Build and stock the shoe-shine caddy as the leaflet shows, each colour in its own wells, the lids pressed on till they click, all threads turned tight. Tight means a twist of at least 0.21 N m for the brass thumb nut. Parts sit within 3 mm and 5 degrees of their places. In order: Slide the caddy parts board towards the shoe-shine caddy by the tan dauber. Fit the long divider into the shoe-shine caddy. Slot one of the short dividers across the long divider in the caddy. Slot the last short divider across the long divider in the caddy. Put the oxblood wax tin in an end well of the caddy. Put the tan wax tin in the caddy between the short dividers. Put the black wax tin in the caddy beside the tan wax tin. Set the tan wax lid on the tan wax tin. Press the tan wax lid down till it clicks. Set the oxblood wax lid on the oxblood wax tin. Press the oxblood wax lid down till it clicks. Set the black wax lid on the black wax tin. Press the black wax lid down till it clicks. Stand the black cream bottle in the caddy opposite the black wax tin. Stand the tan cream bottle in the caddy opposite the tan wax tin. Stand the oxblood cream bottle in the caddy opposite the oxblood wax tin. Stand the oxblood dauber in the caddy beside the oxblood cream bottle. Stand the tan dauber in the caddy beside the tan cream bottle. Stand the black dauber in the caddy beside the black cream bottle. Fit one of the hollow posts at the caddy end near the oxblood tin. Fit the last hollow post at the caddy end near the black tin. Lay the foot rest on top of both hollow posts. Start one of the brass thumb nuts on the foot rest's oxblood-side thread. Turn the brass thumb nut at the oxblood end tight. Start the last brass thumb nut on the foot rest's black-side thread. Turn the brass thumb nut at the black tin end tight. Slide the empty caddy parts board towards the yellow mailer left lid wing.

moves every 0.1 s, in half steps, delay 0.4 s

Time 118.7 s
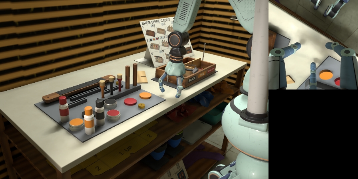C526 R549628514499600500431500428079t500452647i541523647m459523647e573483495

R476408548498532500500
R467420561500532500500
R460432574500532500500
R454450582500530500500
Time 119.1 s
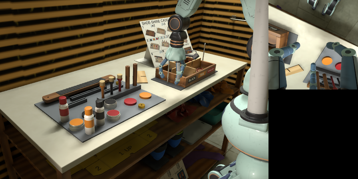C526 R548609517499600501421500439083t500450647i543525647m457525647e584473486

R451466590500530500500
R450482594500532500500
R448494593500532500500
R448504593500530500500
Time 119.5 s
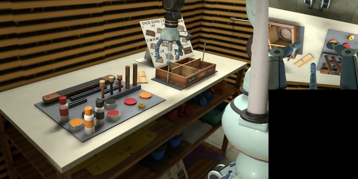C526 R541591530499600501408500460084t500450647i543525647m457525647e589471484

R448514595502530500500
R450528592502530500500
R454540586502530500500
R457558579502532502500
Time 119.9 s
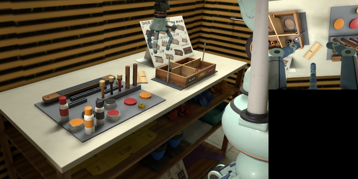C526 R530586550500600500401500483084t500450647i543525647m457525647e581479494

R462574568502532502500
R471586553502530500500
R477590540502528500500
R487586526502526502500
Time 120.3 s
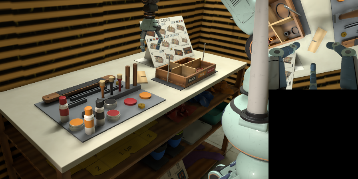C526 R521590567501600500400501503084t500450647i543525647m457525647e571494509

R493578515502522502500
R496564507502518500500
R497550504502512500500
R498538502
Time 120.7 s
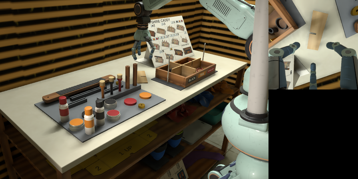C526 R513609582501600500404501529084t500450647i543525647m457525647e563513520

R500524502500502500500
R500512500
hold
hold
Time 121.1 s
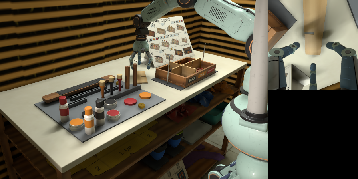C526 R512624584500600500409500542084t500450647i543525647m457525647e561522523

hold
hold
R500508500
R500516498
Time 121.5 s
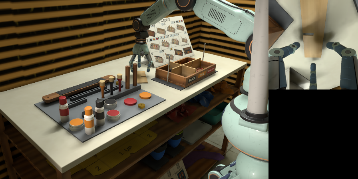C526 R512627584500600500410500543084t500450647i543525647m457525647e560525524

R500518498
R500514500
hold
hold
hold
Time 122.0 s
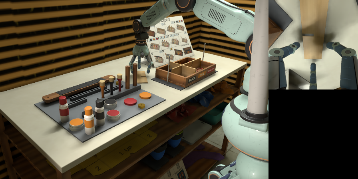C526 R512629584500600500410500543084t500450647i543525647m457525647e560525524

R500502498
R500504500
R500504500
R500506500
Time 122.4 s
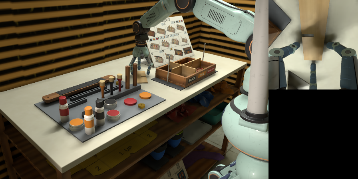C526 R512631584500600500410500543084t500450647i543525647m457525647e560527524

R500506500
R500504500
R500504500
hold
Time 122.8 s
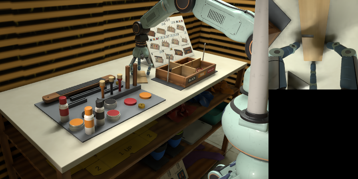C526 R512632584500600500410500543084t500450647i543525647m457525647e560527524

R500500500
hold
hold
hold
hold
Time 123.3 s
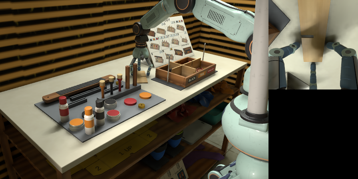C526 R512632584500600500410500543083t500450647i543525647m457525647e559527524

hold
Rt500503500i497498500m503498500
Ri496498500m504498500
Rt500504500i495497500m505497500
Rt500504500i495497500m505497500
Rt500501500i500499500m500501500
R501500494i501500500m499501500
R500500488502496502500i502501500
R499500484502492502500i502501500
R498500479500490500500
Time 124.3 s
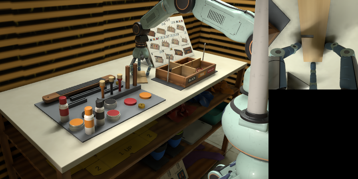C526 R512632584500600500410500543076t500453647i539523647m461523647e559527524

R497500475500488500500
R498500471500486500500
R498500469500482500500
R499500465500480500500
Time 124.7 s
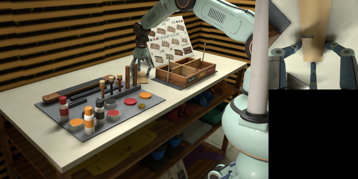C526 R512632582499600501408499540076t500454647i540523647m460523647e560525523

R501500464500480500500
R503500464498480500500
R503500464498482500500
R505500464500482500500
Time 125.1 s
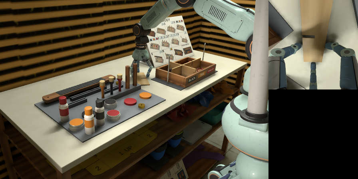C526 R511632577499600501405499532076t500454647i540523647m460523647e559520521

R508500463500480498500
R509500465500480498500
R509500465500480500500
R510500463500480500500i499500500
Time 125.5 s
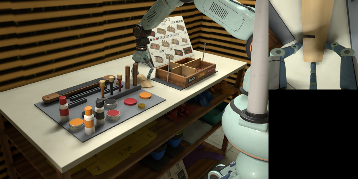C526 R512632568499600500401499515076t500454647i540523647m460523647e559515517

R511500466500480500500
R513500466498480500500
R515500466498480500500
R517502469500480500500
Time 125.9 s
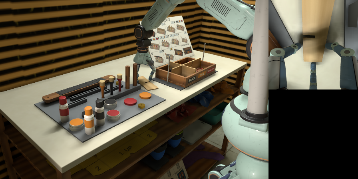C526 R514632560499600501400499500076t500454647i540523646m460523647e559510514

R517500469500482500500
R519500469500482500500i501500500
R522500472500488500500
R524500474
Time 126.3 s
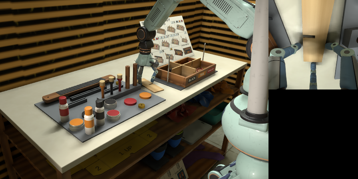C526 R516632552499600500401499484076t500454647i539523646m460523647e560506511

R526500475
R526500475
R525500477
R525500477
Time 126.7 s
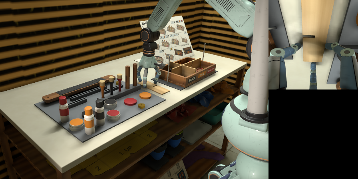C526 R521632546499600501404499472076t500454647i540523646m460523647e561501508

R525500477
R526502475
R526500475
R526500475
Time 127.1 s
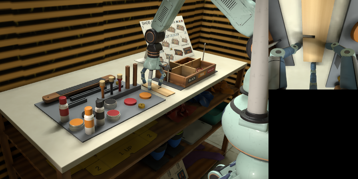C526 R526632540499600501404499472076t500454647i540523646m460523647e563498506

R526502475
R526500475
R523500478
R518502481
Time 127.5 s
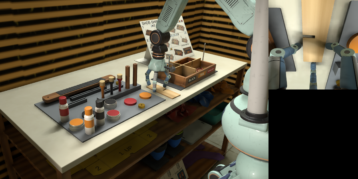C526 R531632535499600501404499472076t500454647i540523646m460523647e565494504

R513500484
R511500488
R507502495
R502502498
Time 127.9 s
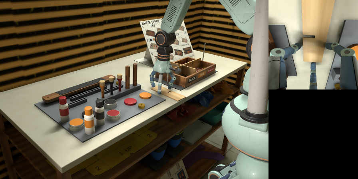C526 R537632530499600501404499472076t500454647i540523646m460523647e567492502

hold
Ri500499500
hold
hold
